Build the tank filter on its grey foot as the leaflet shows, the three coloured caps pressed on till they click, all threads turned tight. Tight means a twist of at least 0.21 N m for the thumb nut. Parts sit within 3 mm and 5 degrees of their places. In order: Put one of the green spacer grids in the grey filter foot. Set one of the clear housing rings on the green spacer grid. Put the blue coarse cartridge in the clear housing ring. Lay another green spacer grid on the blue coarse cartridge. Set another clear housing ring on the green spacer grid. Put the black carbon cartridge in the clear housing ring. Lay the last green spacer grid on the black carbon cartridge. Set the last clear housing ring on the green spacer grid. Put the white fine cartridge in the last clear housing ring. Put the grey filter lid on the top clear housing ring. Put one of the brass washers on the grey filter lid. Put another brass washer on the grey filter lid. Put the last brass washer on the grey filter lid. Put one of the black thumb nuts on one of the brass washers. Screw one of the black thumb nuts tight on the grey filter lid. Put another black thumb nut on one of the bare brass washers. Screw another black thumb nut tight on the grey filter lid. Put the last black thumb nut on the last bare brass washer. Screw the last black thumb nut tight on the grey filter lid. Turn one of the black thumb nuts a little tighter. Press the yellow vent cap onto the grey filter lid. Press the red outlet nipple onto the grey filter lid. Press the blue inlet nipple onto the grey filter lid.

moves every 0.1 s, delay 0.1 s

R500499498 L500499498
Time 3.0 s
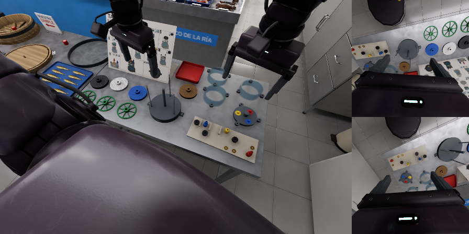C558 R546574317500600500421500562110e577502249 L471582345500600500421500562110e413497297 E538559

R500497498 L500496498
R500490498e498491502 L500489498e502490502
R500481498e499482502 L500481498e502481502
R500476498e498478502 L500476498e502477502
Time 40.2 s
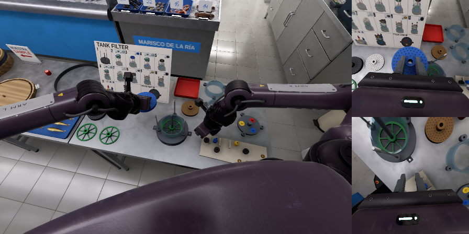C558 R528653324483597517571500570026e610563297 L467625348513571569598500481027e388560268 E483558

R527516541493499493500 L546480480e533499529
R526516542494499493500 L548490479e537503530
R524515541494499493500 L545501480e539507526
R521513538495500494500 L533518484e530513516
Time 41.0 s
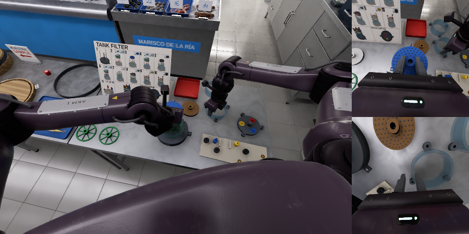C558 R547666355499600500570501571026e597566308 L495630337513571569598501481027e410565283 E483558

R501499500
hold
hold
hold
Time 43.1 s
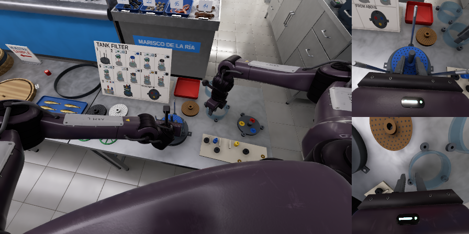C558 R548666356500600500570500571026e596566309 L495657337513571569598501481027e414570284 E483558

L499509498500500499500
L499504498
hold
hold
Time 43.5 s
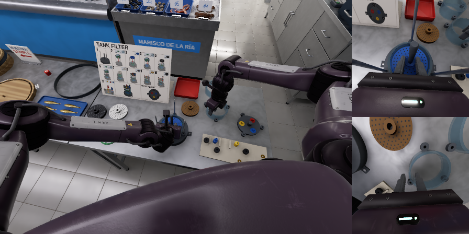C558 R548666356500600500570500571026e596566309 L495662337514571569598500481027e415571284 E483558

hold
hold
L500499499500500500513
hold
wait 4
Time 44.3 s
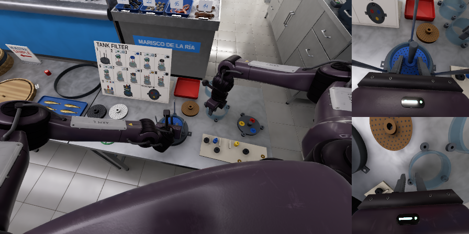C558 R548666356500600500570500571026e596566309 L495662337514571569598500481040e416571284 E483558

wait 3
L498495495
L497490490
L496483482
L492477475
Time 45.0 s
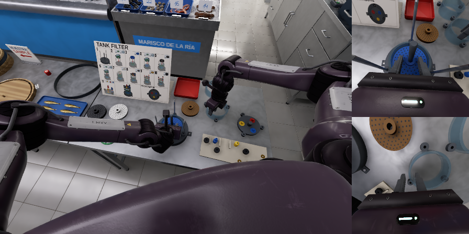C558 R548666356500600500570500571026e596566309 L494660335514571569598500481040e414570284 E483558

L483473471
L473474472
L462484481
L453497491
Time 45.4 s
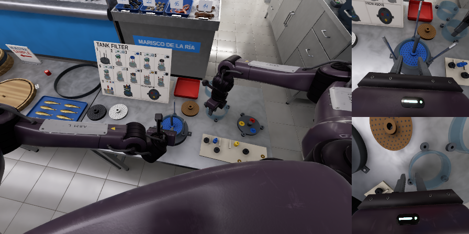C558 R548666356500600500570500571026e596566309 L487649324514571569598500481040e403566279 E483558

L449507499e473470482
L449512503e471488473
L451514505e467507463
L451516505500500500504e468515458
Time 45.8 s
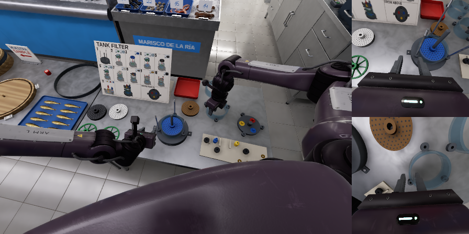C558 R548666357500600500570500571026e596566309 L467651322514571569598500481040e390555270 E483558

L450516505e473516457
L451516505e478515458
L451517506e483516460
L451517506e488514465
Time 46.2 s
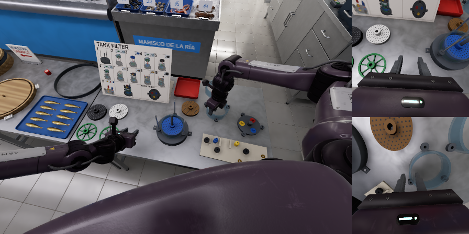C558 R548665357500600500570500571026e597566310 L446658325514571569598500481040e378562251 E483558

L452517506e493508476
L454516506
L458515505
L464513504e499506492
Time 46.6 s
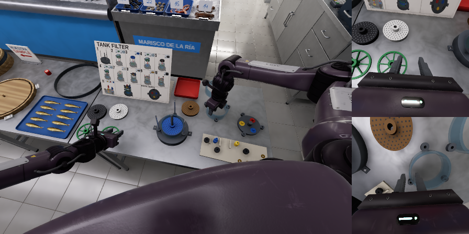C558 R548666357500600500570500571026e597566310 L424666329514571569598500481044e374565240 E483558

L475509502e500507494
L485505500
L493501500
hold
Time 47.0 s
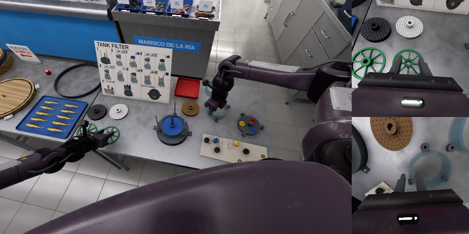C558 R548666357500600500570500571026e597566310 L413670330514571569598499481044e374567236 E483558

hold
hold
hold
L502505500
L502510501
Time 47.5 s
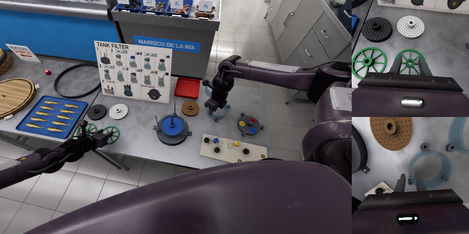C558 R548666357500600500570500571026e597566310 L412671330514571569598500481044e373567236 E483558

L502511500
L500509499
L501505499
hold
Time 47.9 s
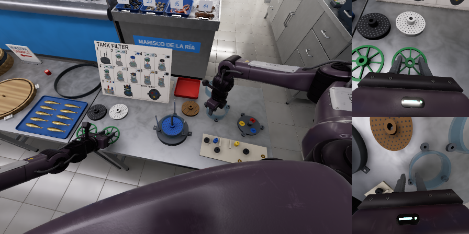C558 R548666357500600500570500571026e597566309 L412675331514571569598499481044e375570238 E483558

hold
L500499498500500501475
hold
hold
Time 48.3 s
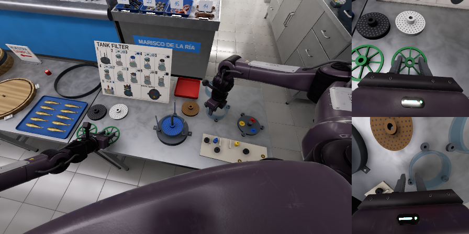C558 R548666357500600500570500571026e597566310 L413675331513571569598500481044e375570239 E483558

hold
hold
hold
L500499499501500500492
hold
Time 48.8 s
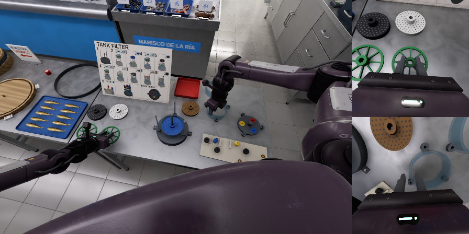C558 R548666357500600500570500571026e597566310 L413675331513571569598500481027e375570239 E483558

L500500499
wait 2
L500494499
L500487499
L501475500
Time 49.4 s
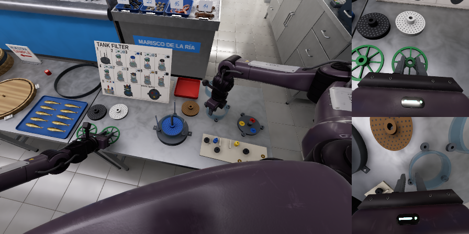C558 R548666357500600500570500571026e597566310 L413675331513571570598500481027e375570238 E483558

L503464500
L507456499
L511452500
L517451501
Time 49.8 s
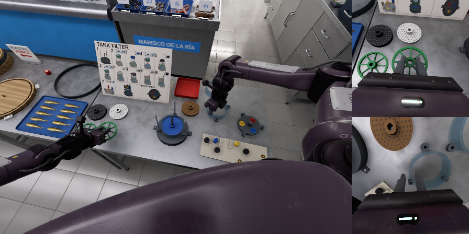C558 R548666357500600500570500571026e597566310 L414660331513570570598501481027e372563232 E483558

L522453502e498485498
L529458502e500487507
L534462502e501490513
L539467502e504492522
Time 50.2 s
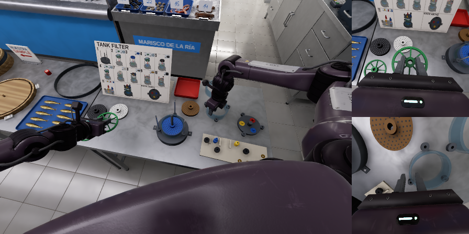C558 R548666357500600500570500571026e597566310 L423640332513570570598500481027e371556230 E483558

L543472503
L547477503
L549481503
L550485503
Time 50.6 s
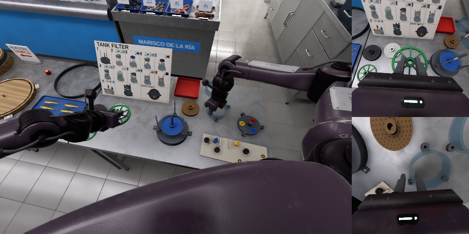C558 R548665357500600500570500571026e597566310 L442628333513571570598500481027e373553241 E483558

L550487503
L550488502e531497550
L550489502e537497549
L551489502e541500547
